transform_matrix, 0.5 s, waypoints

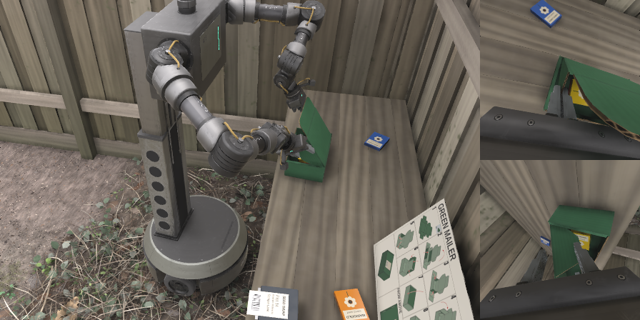R 524 -90 959, 46 58 -67, -83 2 -56, 53. L 499 158 949, 55 -1 -83, 7 -100 5, 2. Base. Camera 628 -1322 1948, -21 73 -65, 96 28 1
right matrix: 0.313 -0.830 0.462 0.524 -0.814 0.016 0.580 -0.090 -0.489 -0.558 -0.671 0.959; gripper: 0.053
left matrix: 0.830 0.070 0.554 0.499 0.088 -0.996 -0.006 0.158 0.551 0.054 -0.833 0.949; gripper: 0.002
base: 0.000 0.000 0.000

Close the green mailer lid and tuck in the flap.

right matrix: 0.400 -0.821 0.406 0.536 -0.721 -0.008 0.693 -0.062 -0.566 -0.570 -0.595 0.951; gripper: 0.057
left matrix: 0.826 0.070 0.559 0.499 0.090 -0.996 -0.009 0.158 0.556 0.058 -0.829 0.949; gripper: 0.000
